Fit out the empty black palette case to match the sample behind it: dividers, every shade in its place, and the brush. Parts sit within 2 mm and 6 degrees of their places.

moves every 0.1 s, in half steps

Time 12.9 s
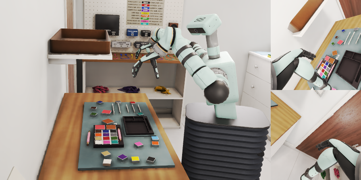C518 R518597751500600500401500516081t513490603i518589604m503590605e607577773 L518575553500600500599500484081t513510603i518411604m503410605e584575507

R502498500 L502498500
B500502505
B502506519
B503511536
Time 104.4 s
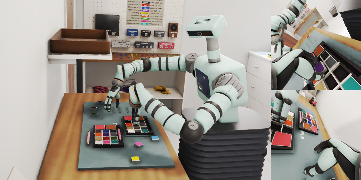C518 R479635604503600499444501417057t513504605i518574606m503574605e520595692 L510638573499600500515500401027t513482605i518442605m503442605e566617508

R432496544503570503500
R430496546502572502500
R430498546500572502500
R432500544503570503500
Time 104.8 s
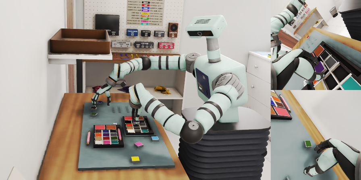C518 R461636615501600499406501465057t513504605i518574606m503574605e519591691 L510638573500600500515500401027t513482605i518442605m503442605e566617508

R441506539503562503500
R452512533503552503500e494496464
R466512524502538502500
R477506517500526502500
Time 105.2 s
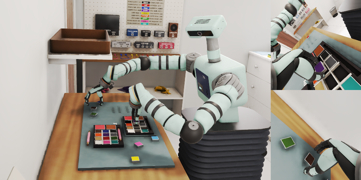C518 R451638622501600500400501499057t513504605i518574606m503574605e518590684 L510638573500600500515500401027t513482605i518442605m503442605e566617508

R492502508500512502500
hold
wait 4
L502498500
hold
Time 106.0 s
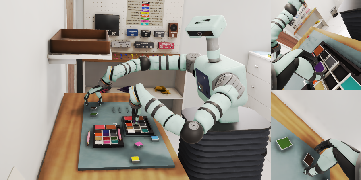C518 R450639622500600500400500502057t513504605i518574606m503574605e518590683 L510638573500600500515501401027t513482605i518442605m503442605e566617508

hold
hold
R502514502t500504500i500496500m500495500 L502502502497500495500
R502528502 L502508502492500493500
R502520502t500504500i500496500m500495500 L500506502495500495500
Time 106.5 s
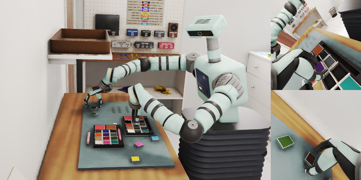C518 R450642622500600500400500502052t513507605i518571606m503571605e518592683 L510640573502600498515497401027t513482605i518442605m503442605e565616508

R502508500t500504500i500496500m500495500 L500500502
Rt500504500i500496500m500495500 L502498502503500503500
R504498501t500504500i500495500m500495500 L502498502504500507500
Rt500504500i500495500m500495500 L502500500504500507500
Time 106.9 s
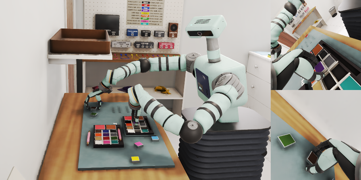C518 R450644622500600500400500502042t513511605i518566606m503565605e518593683 L510640573501600499515499401027t513482605i518442605m503442605e566617508

Rt500504500i500495500m500495500 L504502499503500505500
Rt500504500i500494500m500495500 L504500499503500503500
R502496502t499504500i500494500m500495500
Rt499505500i500494500m500495500
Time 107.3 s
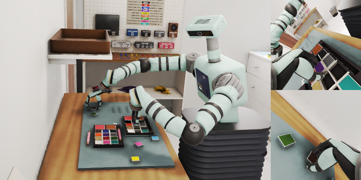C518 R450644622500600500400500502031t513516605i518559606m503559605e518593683 L510641573498600501515501401027t513482605i518442605m503442605e568619508

Rt500505500i500494500m500495500
R502494502t500501500m500497500 Lt501496500m500501500
R502480502t500505499i500497499m500499499 L502498502500506500500t500499500i500501500
R502466502t500506499 L502498502500512500500t500501500i500499500m500499500
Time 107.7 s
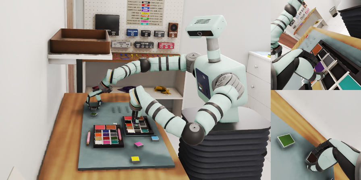C518 R450642622500600500400500502027t512516605i518556606m503556606e518592683 L510641573498600501513501401027t513482605i518442605m503442605e567619508

R502474502 Lt500501500i500498500m500498500
R502488500t501505499 L502496502500504500500t500502500i500498500m500497500
Lt500503500i500497500m500497500
R506494499 Lt500505500i500494500m500494500
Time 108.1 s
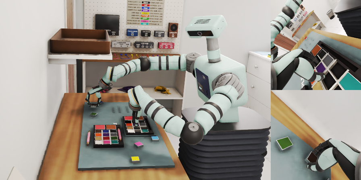C518 R450639622500600500400500502027t513517605i518557606m503557605e518591683 L510641573499600501509501400032t513484605i518440605m503439605e567619508

R516482490 Lt500507500i500492500m500492500
R530472479500498500500 L502494502500498500500t500505500
R556480457500494500500 L502484502500492500500
R579490438500492500500 L502474498500488500500
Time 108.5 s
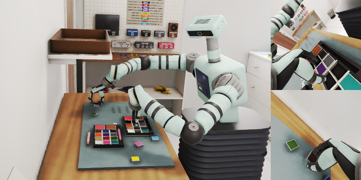C518 R457636617500600500400500500027t513517605i518557606m503557605e518589683 L510640573499600501512501401046t513490605i518432606m503432605e567618508

R587496430500492498500 L502472481500484500500
R589498427500492498500e498494462 L504476462500482500500
R587498428502492500500 L507484431500474500500e539494465
R587496430502492500500 L510492404500464498500
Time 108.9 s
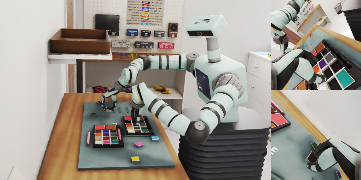C518 R476636601499600500400499494027t513517605i518557606m503557605e517588675 L511635564498600501527501404046t513490605i518432605m503431605e572615502

R589496429500490498500 L510490394500460498500
R586496432500490498500 L508484398500462498500
R575504441500492498500 L507484410498466498500
R561508452500494500500 L506486425498470498500
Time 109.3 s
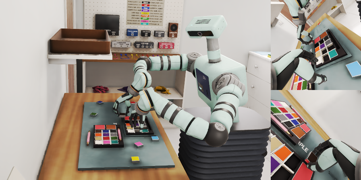C518 R494636585500600501401500487027t513517605i518557606m503557605e518588664 L512633541500600501553501415046t513490605i518432605m503431605e586610492

R546508467500496500500 L505490446500478500500e528494488
R530508479 L505492466500486500500
R514504491 L502494483
L502496498498498500500
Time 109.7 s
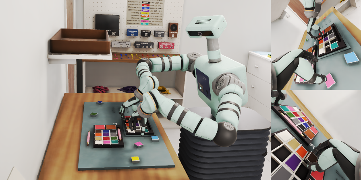C518 R501639579500600501401500486027t513517605i518557606m503557605e519589658 L513632532500600501563501422046t513490605i518432605m503431605e591608489

hold
hold
hold
R502496502
R500498502497498497500
